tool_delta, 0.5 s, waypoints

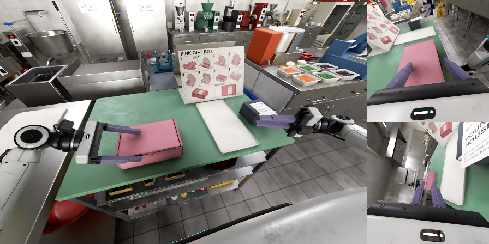R 318 357 355, -98 10 19, 11 99 6, 24. L -172 388 261, 84 49 25, 23 9 -97, 106. Base. Head -15 46. Camera 478, 0 72 70, 100 0 0

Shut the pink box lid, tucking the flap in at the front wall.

R545548388503539516500 L494501503499499498499 B500500500
